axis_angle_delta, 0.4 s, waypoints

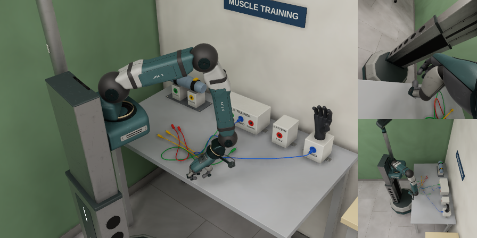R 288 -184 52, 8 19 -98, -92 39 0, 11, tips 17 29 106, 17 65 108, 7 44 74. Base. Camera -495 -1196 1228, 47 68 -56, 80 -60 -6

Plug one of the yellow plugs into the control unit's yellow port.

position: 0.0 -0.1 0.0; rotation: -0.04 0.29 0.96 0.1; thumb: 0.0 0.0 0.0; index: 0.0 0.0 0.0; middle: 0.0 0.0 -0.1
base: -7.8 -0.9 13.3
